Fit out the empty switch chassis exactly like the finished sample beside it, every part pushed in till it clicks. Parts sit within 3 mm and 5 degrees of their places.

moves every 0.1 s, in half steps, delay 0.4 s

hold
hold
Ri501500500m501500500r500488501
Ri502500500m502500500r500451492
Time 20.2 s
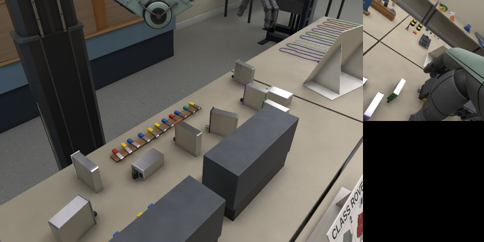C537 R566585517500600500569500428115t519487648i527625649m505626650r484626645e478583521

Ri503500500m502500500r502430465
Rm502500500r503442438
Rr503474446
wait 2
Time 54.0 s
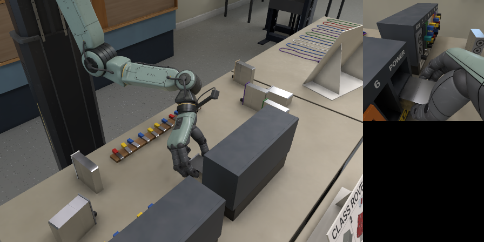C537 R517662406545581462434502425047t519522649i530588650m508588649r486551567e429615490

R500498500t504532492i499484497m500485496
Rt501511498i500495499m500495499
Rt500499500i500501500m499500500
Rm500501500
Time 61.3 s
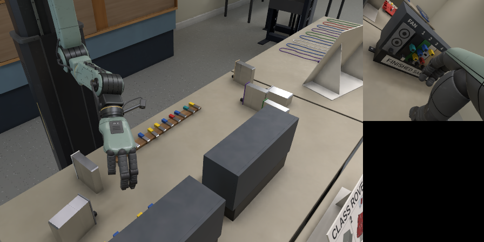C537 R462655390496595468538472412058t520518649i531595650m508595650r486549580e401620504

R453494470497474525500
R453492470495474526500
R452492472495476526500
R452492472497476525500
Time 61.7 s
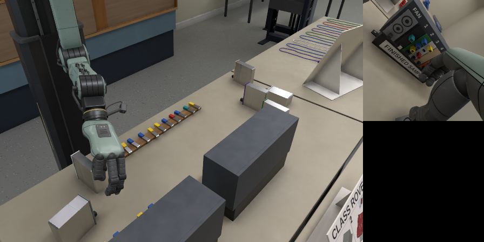C537 R451653383485592463559479422058t520518649i531595650m508595650r486549580e402620502

R451492470497474525500
R456494472497476525500
R474496483498486516500
R491498495
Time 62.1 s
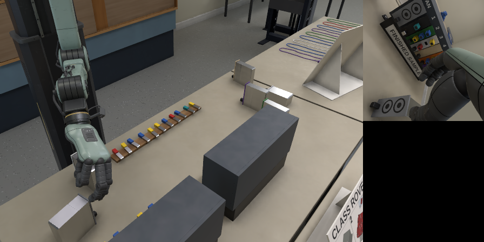C537 R440651376476587457576490436058t520518649i531595650m508595650r486549580e403620498

hold
hold
hold
R504526500498502501500
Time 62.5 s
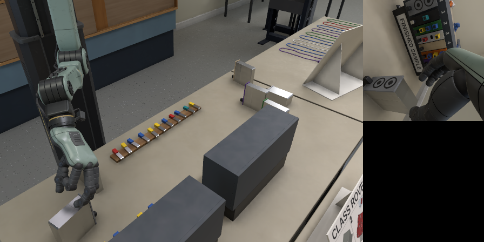C537 R433650371470582452585500448058t520518649i531595650m508595650r486549580e404619493

R507550501
R506558504
R503554501
R500546500
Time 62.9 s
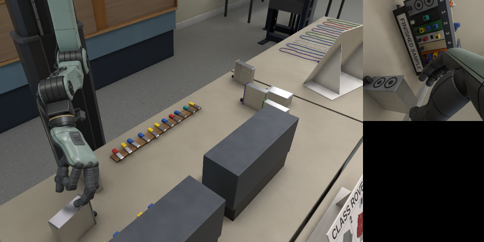C537 R433650371470582451585500447058t520518649i531595650m508595650r486549580e404619493

R500536500
R500522500
hold
hold
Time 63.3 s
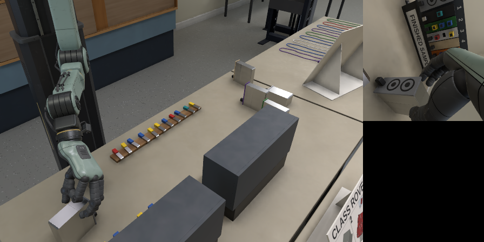C537 R434663371469582451585500447058t520518649i531595650m508595650r486549580e403619495

hold
Rt500505500i500496500m500496500
Rt500506500i500495500m500495500
Ri500495500m500495500
Rt500504500i500495500m500495500
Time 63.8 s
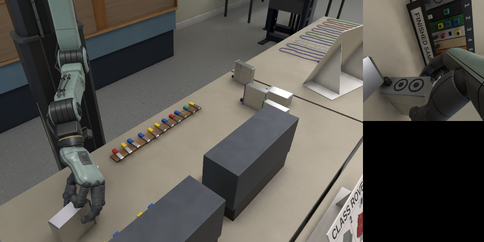C537 R434666371469582451585500447058t520518649i531595650m508595650r486549580e403619496

Rt500504500i500495500m500495500
Ri500495500m500495500
Rt500504500i500495500m500495500
Rt500499500i500495500m500495500
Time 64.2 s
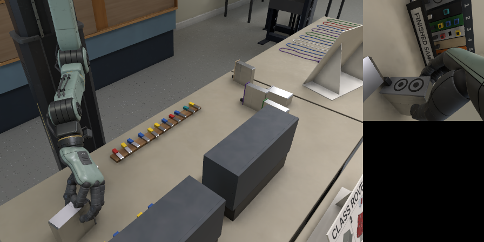C537 R434666371469582451585500447047t520523649i531590650m508590650r486549580e403619496

Ri500495500m500495500
Rt500506499i500498499m500497499
Rt501522495i499493498m500493497r500500497
Rt503534490i498487496m499488494r500500496
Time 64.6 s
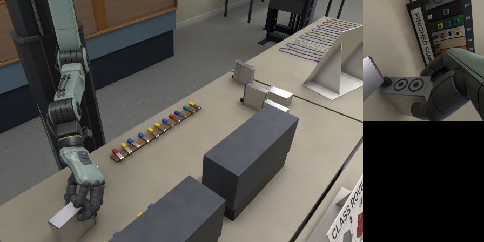C537 R434666371469582451585500447038t520526649i531583650m508583650r486549580e403619496

R500488500t503536489i498484496m499484494
R500466500i498483495m499483494r500500497
R500438500r500500497
R501414502i498482495r500500497
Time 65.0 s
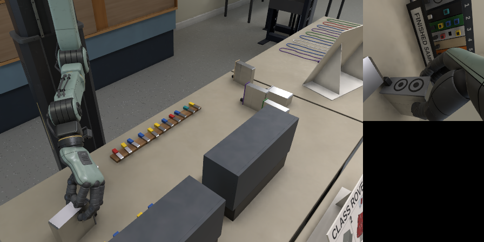C537 R434666371469582451585500447035t520528648i531582650m508582650r486549578e403619496

R501400502r500501497
R503394501r500501497
R515400511500496500500
R533412528500488500500r500501497
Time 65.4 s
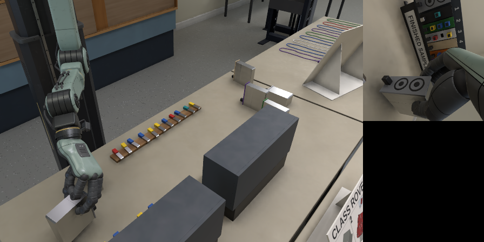C537 R434657372470582451585500447034t520529649i531582650m508582650r486549574e403619495

R552434543501482502500
R567462559501476502500
R577486566500474500500r500501498
R580496569500472500500
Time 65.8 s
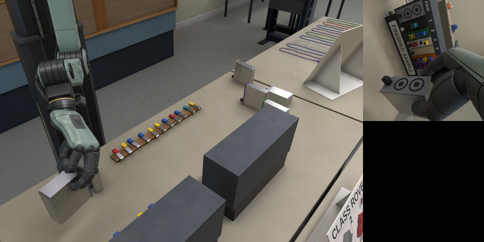C537 R436636374471582450586499449034t520529649i531581650m508582650r486550570e404619491

R577498568500472500500
R577500568500472500500
R579500567499470498500
R580500569499470498500
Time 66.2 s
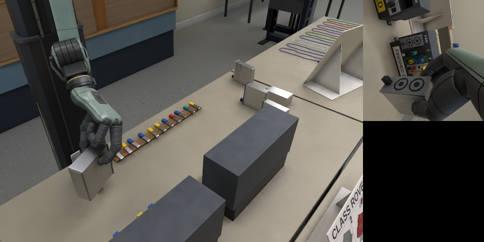C537 R451629386480582446594500465034t520529649i531581650m508582650r486551568e405619494

R579500567500472500500
R577498568502472499500
R577498568501470497500
R579500567499470498500
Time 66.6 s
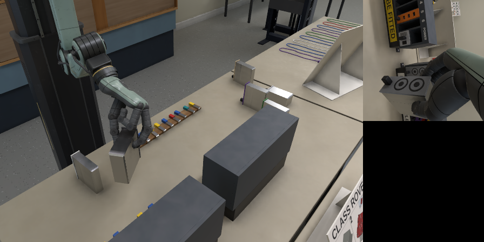C537 R469629400492581442599500486034t520529649i531581650m508582650r486552567e404620499

R579500567500470500500
R579498567500470500500
R578498565501472497500
R579500567501472497500
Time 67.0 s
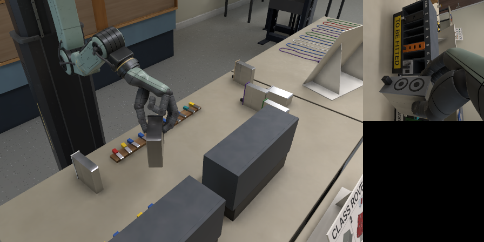C537 R486629415504581442600500507034t520529649i531581650m508582650r486552567e404620500

R579500567501470497500
R577498566500470500500
R577498566500470500500
R579498567501470497500
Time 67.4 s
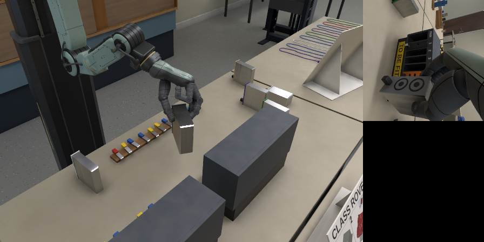C537 R504629429516581443596500527034t520529649i531581650m508582650r486552567e407619498

R579500567501472497500
R578500565500472500500
R578504563500470500500
R576514564501472497500
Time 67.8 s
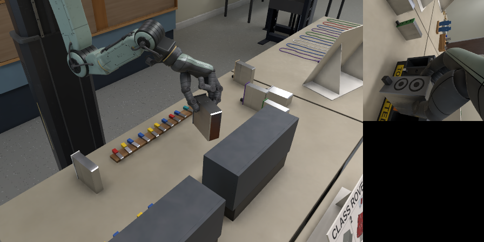C537 R521629444527581448588501547034t520529649i531581650m508582650r486552567e414619495

R567536557501476497500
R550562544501480497500
R533576528501486497500
R514574514
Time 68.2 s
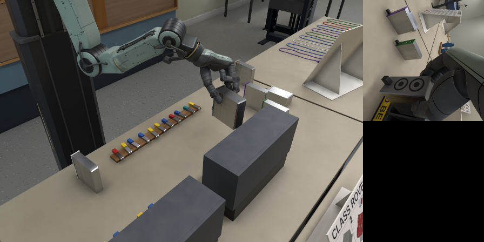C537 R539630458537581455576501565034t520529649i531581650m508582650r486552567e424617493

R504552505499496498500
R499524503
hold
hold
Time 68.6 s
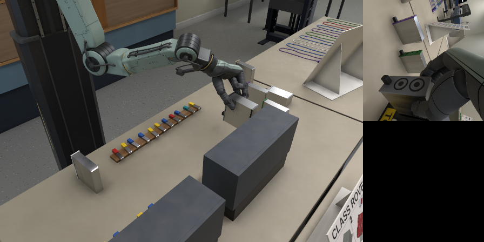C537 R549644467543581460568501573034t520529649i531581650m508581650r486552567e429615493

hold
R513496488498500496500
R524496479497500493500
R524496479
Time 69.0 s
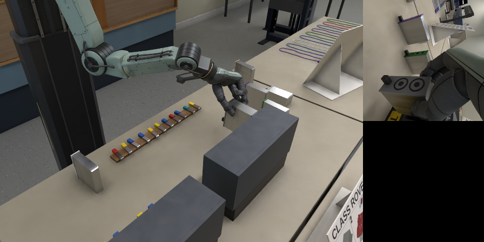C537 R549649467544581460567501574034t520529649i531581650m508581650r486552567e428616493

R517496482
R512496487
R510498492499500498500
hold
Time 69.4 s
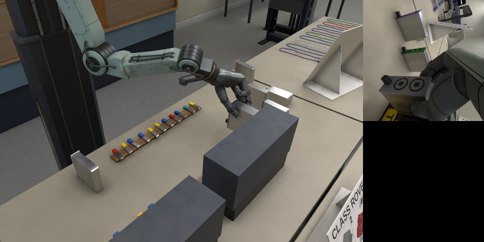C537 R553649464546579459567499574034t520529649i531581650m508581650r486552567e429615492

hold
R500498500
hold
R501498497
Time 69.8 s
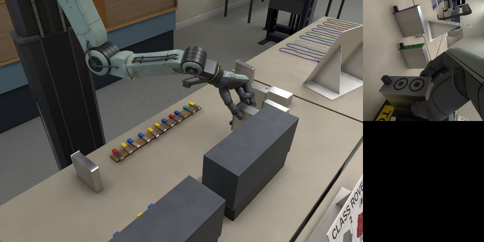C537 R556649462547578459567499574034t520529649i531581650m508581650r486552567e432614491

R513498488
R525498477
R529498471
R530498473
R517498484
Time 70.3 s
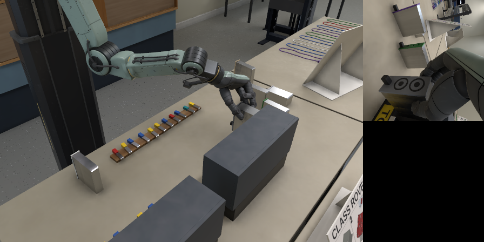C537 R556649461547578459567499574034t520529649i531581650m508581650r486552567e433614490

hold
R498496501
hold
R500498500
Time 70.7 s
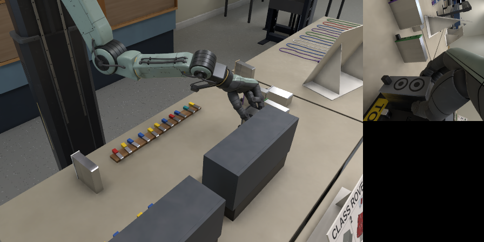C537 R563649455547578459567499574034t520529649i531581650m508581650r486552567e439611487

hold
R500500500t501518496i499491498m500491497
Rt501500500i500499500m500499500
R498498501t500499500i500501500m500501500
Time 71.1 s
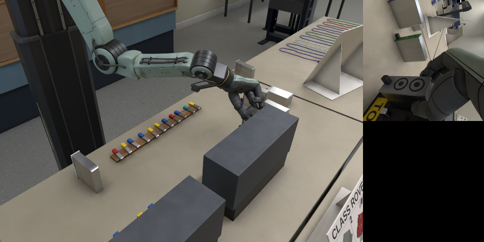C537 R563648455547578459567499574034t520529649i531581650m508581650r486552567e440611486

hold
Rt500501500i500501500m500501500
Rt500500499i500501500m500501500
Rt500496500i500505500m500505500r500500501
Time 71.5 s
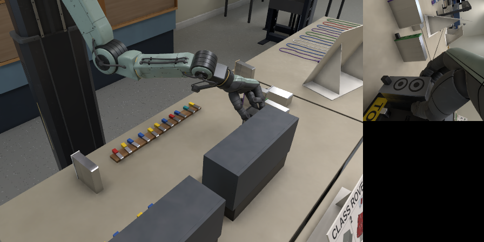C537 R563649455547578459567499574036t520526649i531582650m508582650r486552567e440611486

Rt499493500i500508500m500508500r500498506
Rt499495500r500497508
Rt500498500i499503500r500497508
Rr500499506
Rt500501500m500500499r500500504
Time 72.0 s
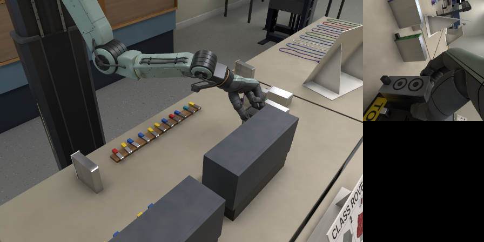C537 R563648455547578459567499574043t520524649i531586650m508587650r486551568e440611486

R489500509
R470500527r500500502
R458500539
R452500541
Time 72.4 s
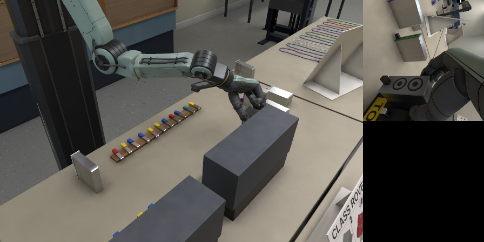C537 R563648455547578459567499574052t520520649i530591650m508592650r486548577e440611486

R455510527498500501500
R461528501497500499500
R471540477
R479542465497502499500
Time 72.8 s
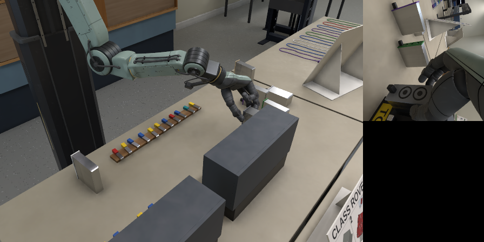C537 R556648461547578459567499574051t520521649i530591650m508591649r486548580e434613490

R499530460
R525514460
R540504460m500500501
R539504463
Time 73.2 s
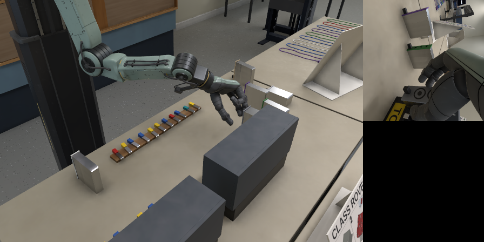C537 R548655460547577458567500574051t520521649i530591650m508591649r486548580e425616493

R531504470
R520506479
R512506487
R511506485m500499501
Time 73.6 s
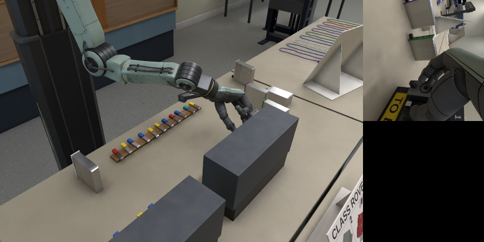C537 R553657452548576457567500574051t520521649i530591650m508592649r486548580e430615489

R515506483
R518506480m499499502
R519506477
Rm498501503
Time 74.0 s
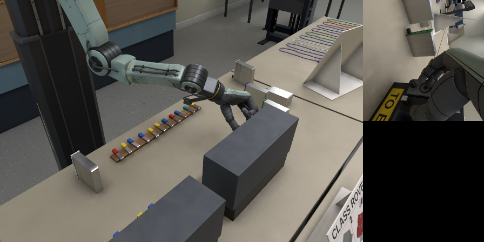C537 R557657449548576457567499574051t520521649i530591650m509592649r486548580e435612486

Rm497501504
hold
hold
R487508510t500503500i500497500m498499502
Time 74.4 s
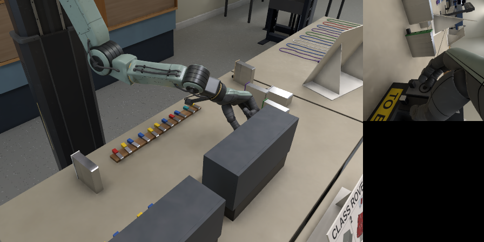C537 R558657449549577458565499576050t520521649i530591650m510590648r486548580e437612485

R461506542t500504500i500498500m498499501r500500499
R467500578t501513498i500494499m499494498r500501497
R486484597501504502500t501520496i499490498m500491497r500500496
R504478604501504502500t500498500i501500500m501500500r500500501
R516480602t499490502i501504501m500503501
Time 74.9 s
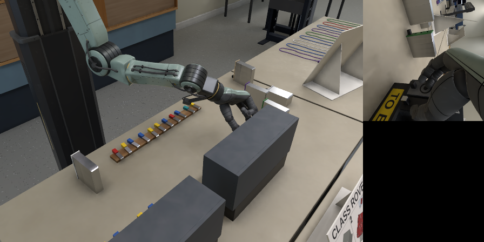C537 R555657451548577458566500575048t520522649i530590650m508590651r486548580e435613486

R520484598503502501500
R520486596503504501500
R518486596503504501500m500501500
R517488599
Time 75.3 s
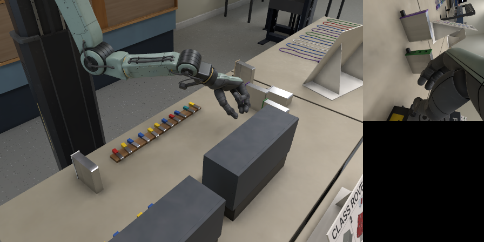C537 R553654472546577456568500573034t520532647i531585649m508585649r486548578e427616495

R517490599503502501500
R519494598
R519498598503502501500
R517498599
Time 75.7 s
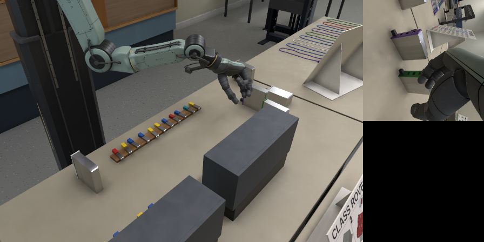C537 R557651493544578456571500571045t519524649i531588650m508588650r486548579e428616500

R517498601503502501500
R517500601
R519500598503502501500
R519500598
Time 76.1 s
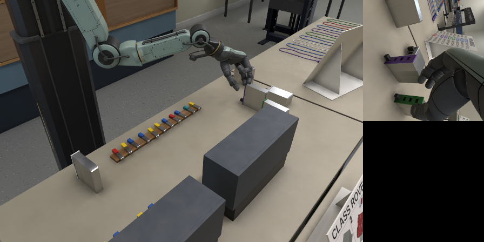C537 R561650515542579456572500569045t519524649i531588650m508588650r486548579e432615506

R517498601503502501500
R517498599
R517498599503502501500
R517500599503502501500
